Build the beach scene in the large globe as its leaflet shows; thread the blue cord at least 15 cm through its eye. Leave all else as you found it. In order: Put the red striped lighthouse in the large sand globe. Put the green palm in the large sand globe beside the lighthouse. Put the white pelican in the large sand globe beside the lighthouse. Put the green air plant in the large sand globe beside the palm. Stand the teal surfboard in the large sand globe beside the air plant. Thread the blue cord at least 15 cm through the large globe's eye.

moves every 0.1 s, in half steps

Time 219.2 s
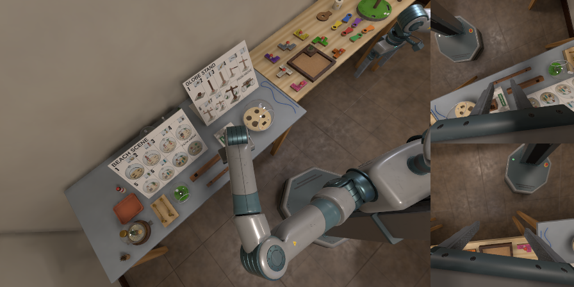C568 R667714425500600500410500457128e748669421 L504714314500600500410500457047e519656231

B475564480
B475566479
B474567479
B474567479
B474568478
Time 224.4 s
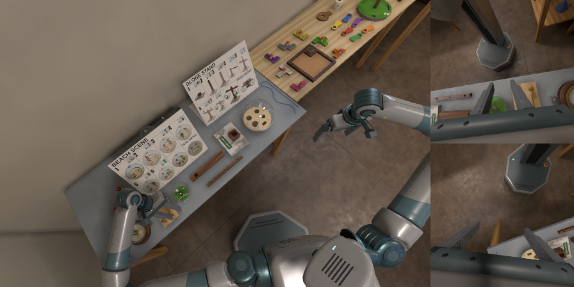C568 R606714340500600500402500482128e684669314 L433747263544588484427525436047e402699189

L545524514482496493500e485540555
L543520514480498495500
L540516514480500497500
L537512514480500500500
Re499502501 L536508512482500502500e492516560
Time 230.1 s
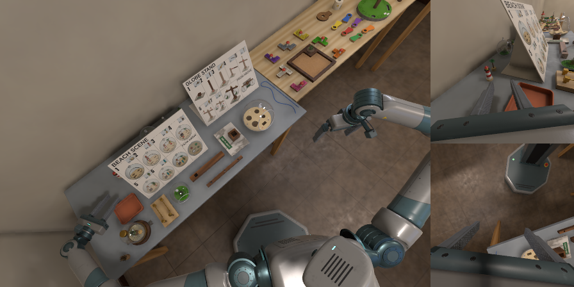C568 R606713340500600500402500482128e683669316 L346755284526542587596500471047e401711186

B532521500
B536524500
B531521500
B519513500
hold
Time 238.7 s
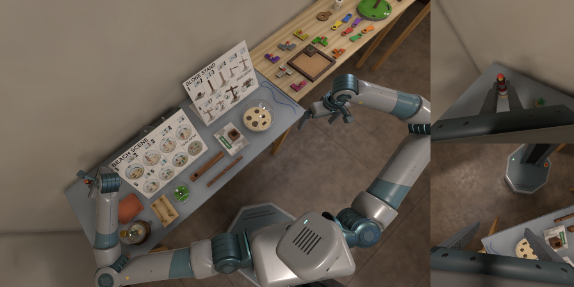C568 R592714354500600500402500482128e670669329 L336723296424563517521499598022e386712208

L490494516518550565500
L494492511518540551500
L499494507512526534500
hold
hold
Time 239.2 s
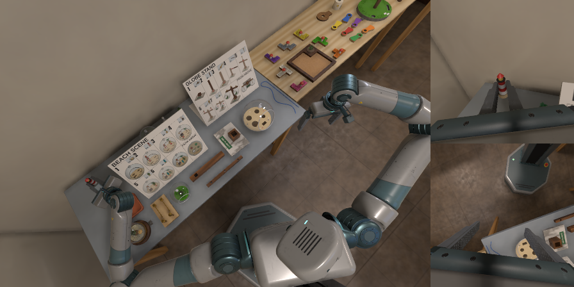C568 R592714354500600500402500482128e670669329 L335722298416538539542500591022e392729193

L503496500
hold
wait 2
R501492499 L503490497
R501480499e499484501 L503478497e499482501
R501466499e499468501 L501464499e499466501
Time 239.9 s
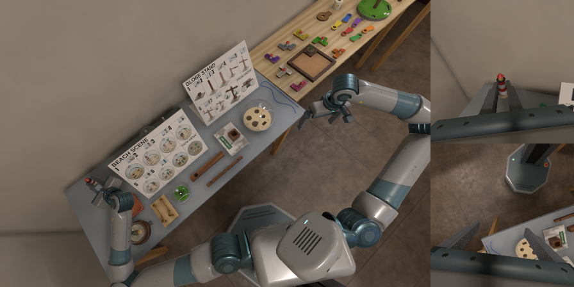C568 R592713354500600500402500481128e670668329 L335721298416537539542500591022e392729193

R503450497e499454501 L503450500e499450501
R504440499e499446501 L501438499e497440503
R504432499e497440500 L503428497e497436503
R504434499e497440500 L503430497e497438503
R503438497e497442500 L504436499e497440503
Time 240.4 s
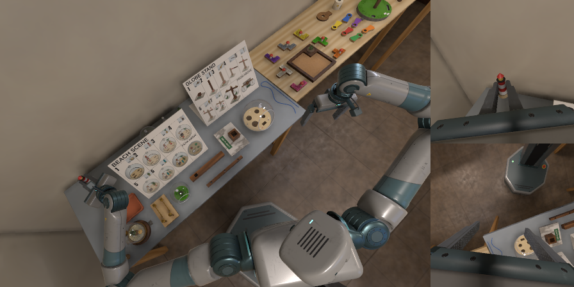C568 R592701354500600500402500481128e670657329 L335710298416537539542500591022e392718193

R501446499e499448501 L503444500e499444501
R501446499e497448503 L503444500e499444501
R501444499e499446501 L501442499e499444501
R503446497e499448501 L503444497e500446500
R504446499e499448501 L503444497e500446500
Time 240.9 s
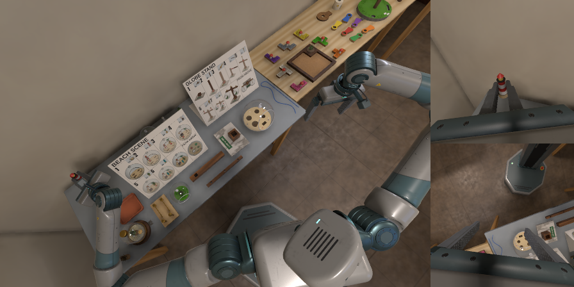C568 R592690354500600500402500482128e669646329 L335698298416537539542500591022e392707193

R504446499e499448501 L503444497e500446500
R504446499e499448501 L501444499e499444501
R501448499e499448501 L501446499e499446501
R503448497e499448501 L501446499e499446501
R503446497e499448501 L504444499e499446501
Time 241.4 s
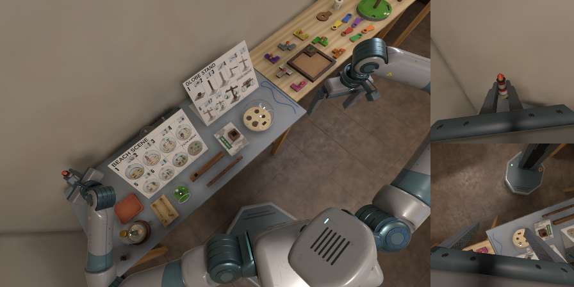C568 R592679354500600500402500482128e669636329 L335688298416537539542500591022e392696193

R503446497e499448501 L504444499e499446501
R503450497e499450501 L504448499e500446500
R503458500e500454503 L503456497e501450499
R503472500e500466503 L503470497e501464499
hold
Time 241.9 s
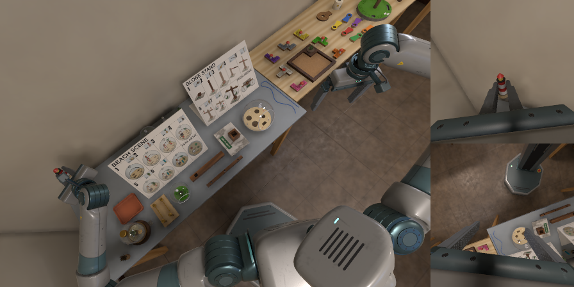C568 R592670354500600500402500482128e670626329 L335679298416537539542500591022e392686193

R503494497
hold
hold
B497500497
B487500487
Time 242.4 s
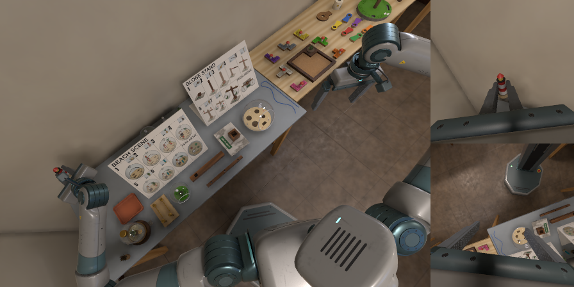C568 R593670353500600500402500482128e670625328 L335679299416537540543500590022e393686193

B472501472
B457502459
B448502451
L503492490 B445503447
B447503448
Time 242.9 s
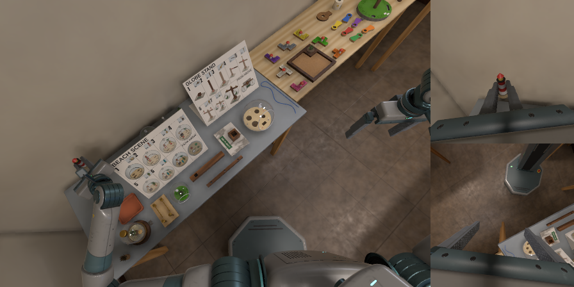C568 R618669318500600500400500499128e688625286 L355677308424537554558499582022e393686195

B453502454
B465501465
B480501480
hold
hold
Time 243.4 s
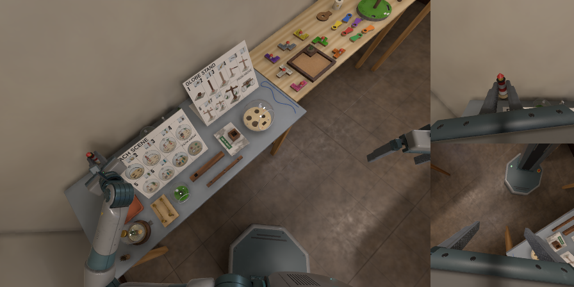C568 R628669300500600500400500508128e696625256 L365678313429537560565500576022e393685197

hold
hold
hold
hold
hold
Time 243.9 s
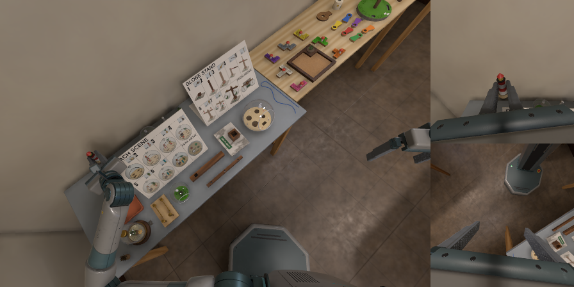C568 R628669300500600500400500508128e696625256 L365678313429537560565500576022e393686197

hold
hold
hold
hold
hold
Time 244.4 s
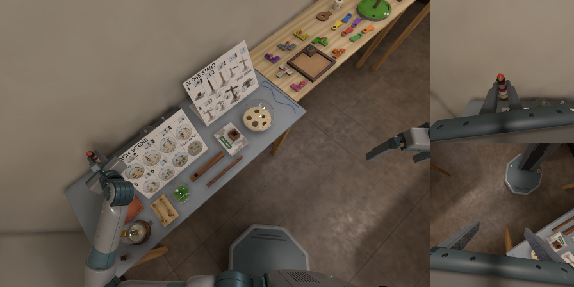C568 R628669301500600500400500508128e696625256 L365678314429537560565500576022e393685197

L504496500500502500500
L514494512498506499500
L527492529498512499500
L548488550497520496500
L571490569496528495500
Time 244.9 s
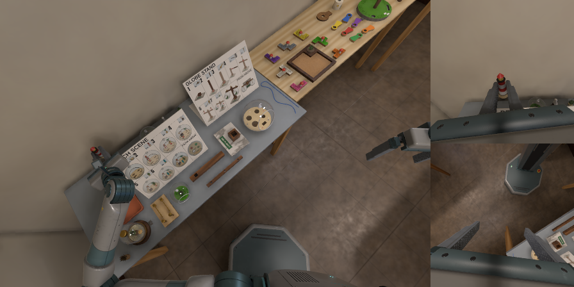C568 R627669301500600500400500508128e696625256 L369677319434539565570500571022e392683199

L597494589492538493500e489436544
L627502605490548492500e490424554
L654514618489556491500
L678528620487562490500
L699544615486568492500
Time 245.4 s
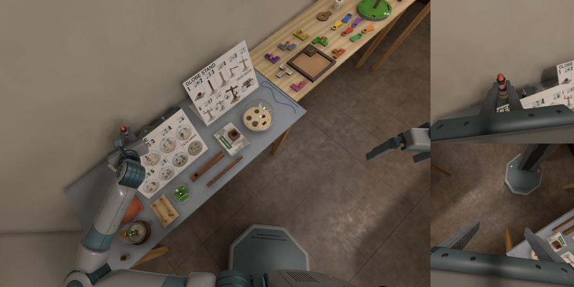C568 R628669301500600500400500508128e696625256 L397680342462547579590501543022e390669210

L716560605483570493500
L729576591482572495500
L740590574484572496500
L747602553483572497500
L750610532482570499500e532480619
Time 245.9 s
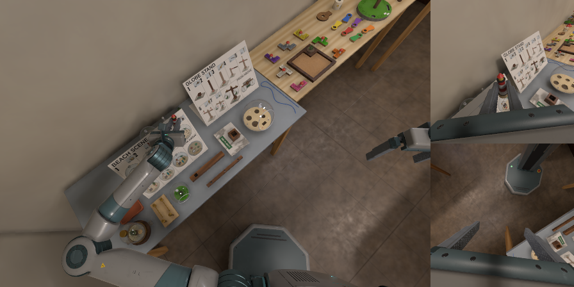C568 R628669301500600500400500508128e696625256 L444697359503558582600501496022e394658230

L746614511484568500500
L734612491486564501500
L715606476487558502500
L691592465489550503500
L667580460491542504500e546522590
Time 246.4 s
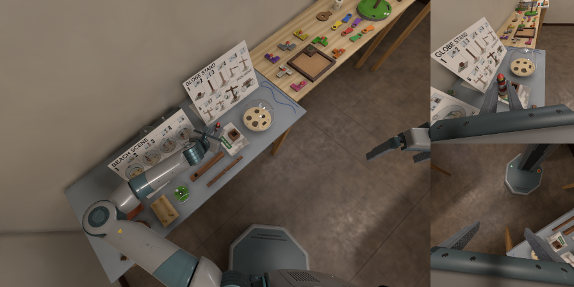C568 R628669301500600500400500508128e696625256 L488719356533565568590500456022e402658253

L640564459491534504500
L610552463494526503500
L579536469495520502500
L551522478497512501500
L528510486
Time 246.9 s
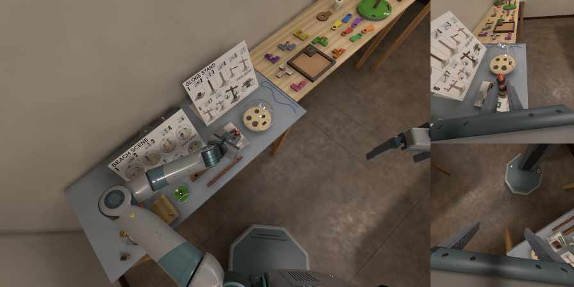C568 R628669301500600500400500508128e696625256 L507728350541569559582500443022e409661265

hold
L504500497500502500500
L501498498
hold
hold
L510500503503490499500
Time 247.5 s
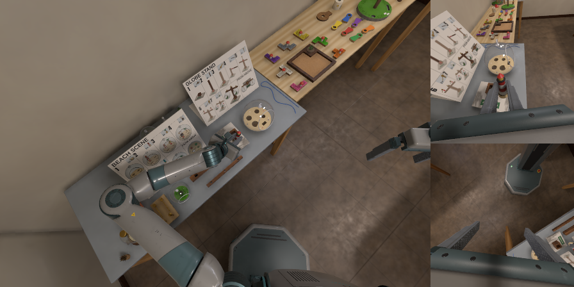C568 R628669301500600500400500508128e696625256 L507729350542569559581500442022e410661265

L522504510506478497500
L543510522512458495500
L559514530520442493500
L575518537524428493500
L584522538527420492500
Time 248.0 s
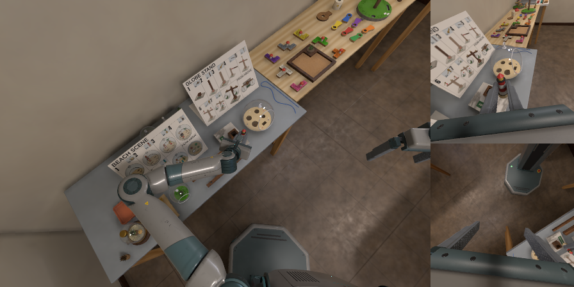C568 R628669301500600500400500508128e696625256 L515732355525563573594501467022e420671278

L591528534528416495500e700626634
L593534527527416497500
L594540520525416500500
L592544515523416504500
L592544512519420506500
